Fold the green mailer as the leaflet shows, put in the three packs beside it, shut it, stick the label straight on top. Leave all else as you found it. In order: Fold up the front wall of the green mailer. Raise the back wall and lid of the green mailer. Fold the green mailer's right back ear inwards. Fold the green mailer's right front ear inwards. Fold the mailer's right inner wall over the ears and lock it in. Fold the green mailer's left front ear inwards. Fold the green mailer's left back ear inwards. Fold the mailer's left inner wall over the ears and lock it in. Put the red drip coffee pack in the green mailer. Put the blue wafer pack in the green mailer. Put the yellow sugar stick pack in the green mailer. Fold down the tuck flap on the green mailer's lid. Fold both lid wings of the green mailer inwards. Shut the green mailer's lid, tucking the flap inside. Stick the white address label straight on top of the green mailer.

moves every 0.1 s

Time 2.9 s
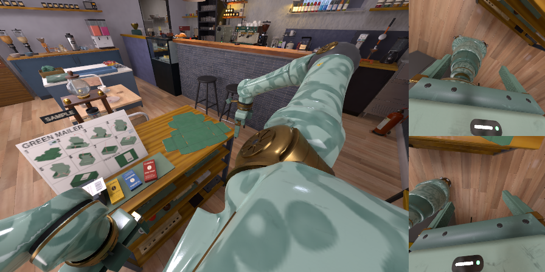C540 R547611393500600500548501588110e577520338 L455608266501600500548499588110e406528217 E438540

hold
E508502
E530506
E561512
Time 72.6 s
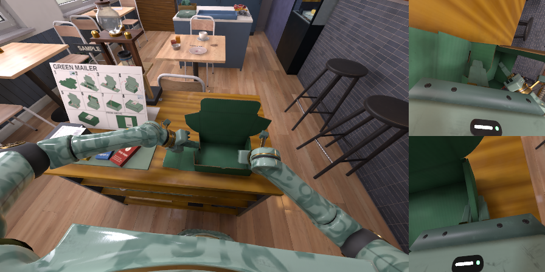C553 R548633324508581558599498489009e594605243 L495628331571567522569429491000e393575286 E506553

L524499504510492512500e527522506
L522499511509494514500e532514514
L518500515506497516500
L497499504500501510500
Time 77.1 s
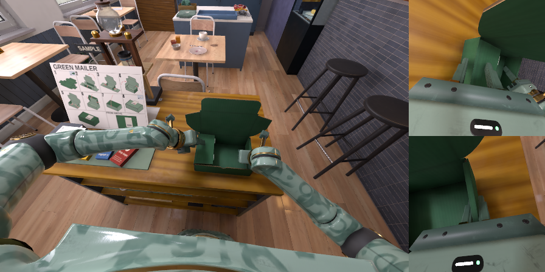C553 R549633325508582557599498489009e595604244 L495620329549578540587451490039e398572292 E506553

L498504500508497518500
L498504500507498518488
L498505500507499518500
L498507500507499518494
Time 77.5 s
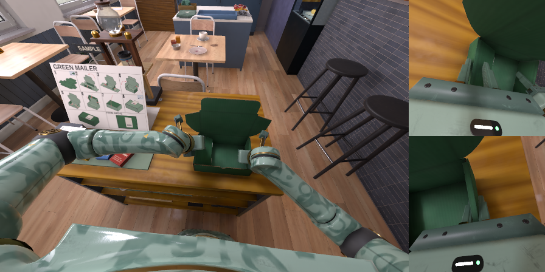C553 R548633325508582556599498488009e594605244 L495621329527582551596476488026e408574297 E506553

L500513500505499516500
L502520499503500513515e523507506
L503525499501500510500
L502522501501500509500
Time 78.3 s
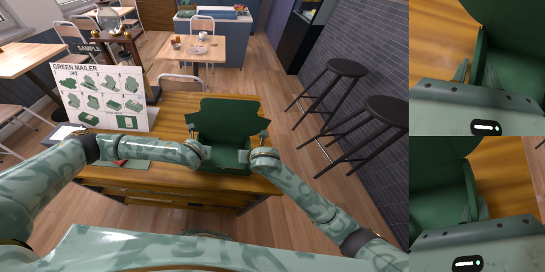C553 R548633325508581557599498489009e594605243 L494630329507581558599500488038e419578299 E506553

hold
hold
R503501500501501497525 L498499501500500501462
hold
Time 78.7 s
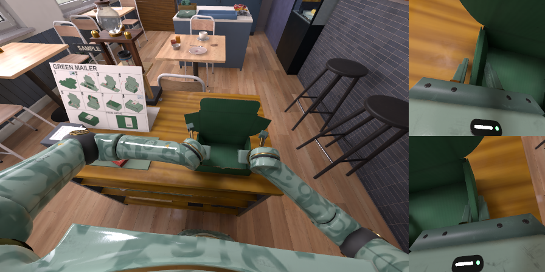C553 R548633325509581558599498488020e594605243 L494630329507581558599500488036e418578299 E506553

hold
hold
hold
hold
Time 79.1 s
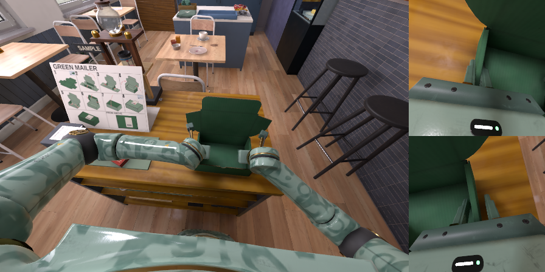C553 R549633325510581557599496488034e594605244 L493630329506581558599501488009e418578299 E506553

hold
L501504499500500500509
L500510499
L500512500
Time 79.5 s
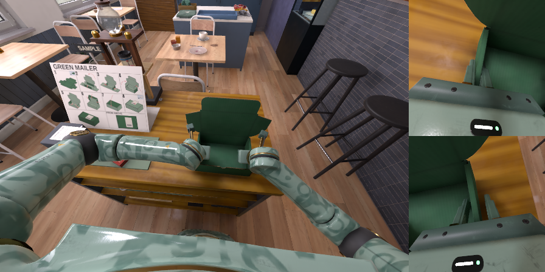C553 R549633325510581557599496488034e594605244 L494631329506581558599500488010e418579299 E506553

L499516499499500500509
L499519500
L499517500500500501500
L499516501
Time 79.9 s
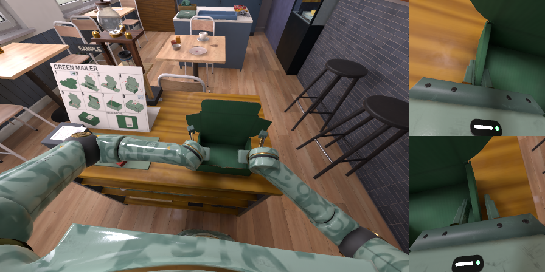C553 R549633325511581558599496488034e594605244 L494634330507582556599500488010e419580299 E506553

hold
hold
L499517502
L499519502
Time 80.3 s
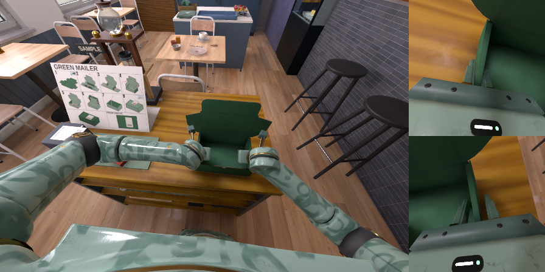C553 R549633325511581558599496488034e594605244 L494635329507583555599500488010e419580299 E506553

L498519502
hold
Le501506497
hold
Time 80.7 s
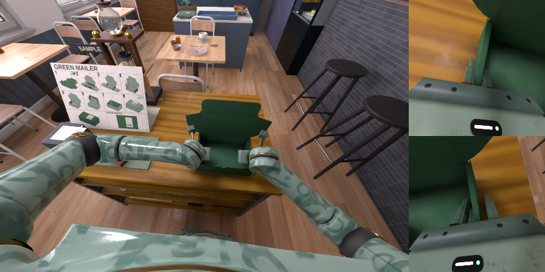C553 R549633325511581558599496488034e594605245 L494635329506584554599500488010e419579299 E506553

hold
L499511502505500500520
R500501501 L500503502504500500500
R500492499499500502500 L500490500502500500500
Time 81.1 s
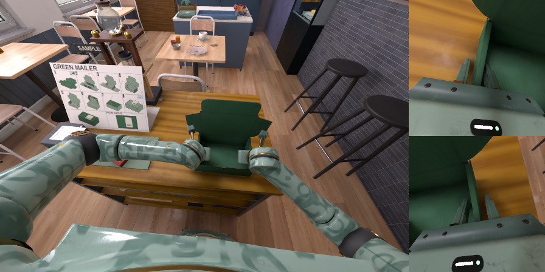C553 R549632325511581557599496488034e594605244 L494634329507584554599500487030e418579299 E506553

R500480496498500504500 L499475497500500499500e496490504
R499464491496500507500e499497504 L498460493496500499500e494480509
R500456488495500509500e498498507 L496454490492500499500e493475511
R503462492498496508500 L489463492492501500500
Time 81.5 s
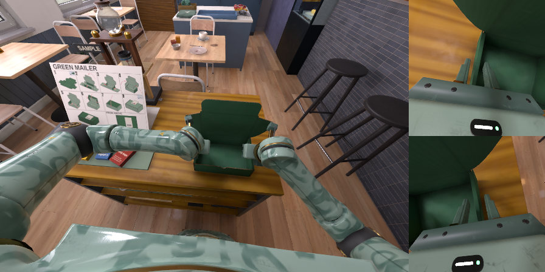C553 R549619321502585553599505488034e593605245 L493620326508587548599498487030e416572302 E506553

R508473498502491507506 L481477495493503501540
R512483502505487506500 L476488498494503501540
R513490504508485505500 L472495500496503501540
R514492505509484504500 L470498501496504502511
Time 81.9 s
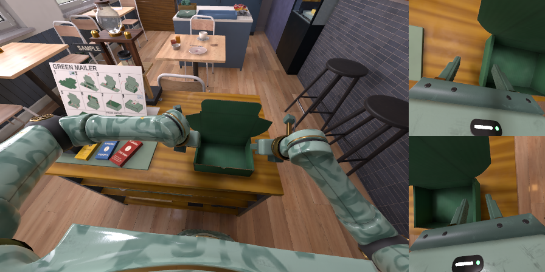C553 R553611321485581557599513507040e604599241 L483613325509591540599498483075e406566300 E506553

R514492505509484504500 L470498501496504502500
R515492505509484505500 L470498501496504502500
R515492505509484505500 L470499501496504502500
R515491504510484505500e517486480 L471498501497504502500
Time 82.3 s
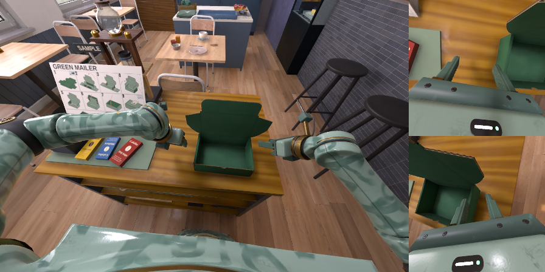C553 R559608323468573561594517529040e615592232 L472612325509593535597499477077e394562294 E506553

R514492504510484505500e513488483 L471498501497504501500
R513492504509484504500e511488489 L470499501496503501500
R511492506509484504500 L470501501496503502500
R507492508510484504500 L471503501497504502500
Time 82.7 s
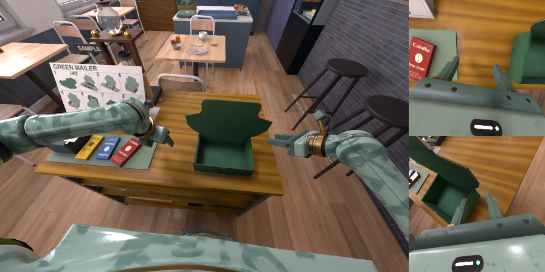C553 R564604325449562560583517553040e620587227 L459612326509595529596500472077e384558287 E506553

R503492509510484505500 L471505501496504502500
R501492509509484505500 L470506501496503502500
R500492508509484504500 L470507501496503501500
R499492508509484504500 L471506501497504501500
